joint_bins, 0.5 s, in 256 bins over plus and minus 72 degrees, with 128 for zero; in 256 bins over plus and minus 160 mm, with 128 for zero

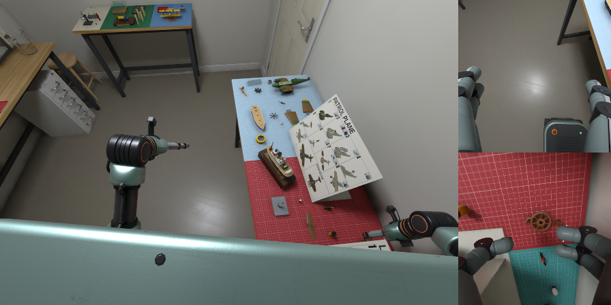R joints -37 62 90 59 -54 86, 244 -556 92, -2 -4 -100, 11 -99 4, 47, tips 0 -33 130, 12 32 131, -12 32 131. L joints -10 5 136 0 -88 90, 460 259 318, 61 6 -79, -2 -100 -9, 126, tips 0 75 145, 12 -74 147, -12 -74 147. Torso joints 937. Base. Camera 119 3 863, 51 4 -86, 8 -100 0

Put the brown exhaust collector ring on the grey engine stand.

126 130 126 133 132 73 96 128 128 128 128 128 128 128 128 128 128 128 128 128 128 128 255 128 128 128 128 128 128 128 128 128 128 128 128 128
